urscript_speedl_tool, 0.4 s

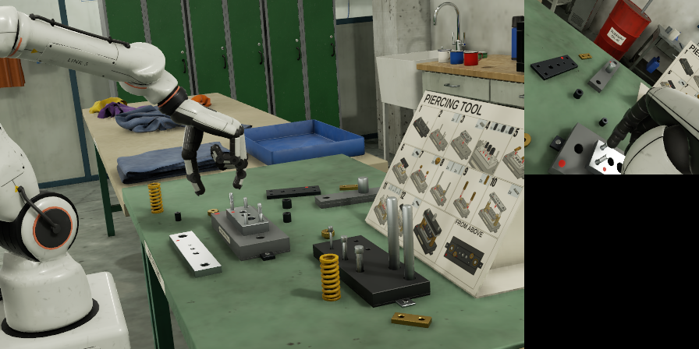R -117 357 1388, 2 100 0, 97 -1 26, 40, tips 22 20 177, 22 101 178, 9 61 105, -14 57 93, -30 55 84. Base. Camera 469, -2 24 97, 100 9 0

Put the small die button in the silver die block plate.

speedl(in_tool([0.088, -0.050, -0.001, 0.00, 0.00, 0.05]), a=5)
rq_move(213)
set_thumb([0.000, 0.023, -0.002])
set_index([0.001, -0.026, -0.005])
set_middle([0.000, -0.001, -0.003])
set_ring([0.000, -0.001, -0.003])
set_little([0.000, 0.000, 0.000])
set_base([0.000, 0.000, 0.000])
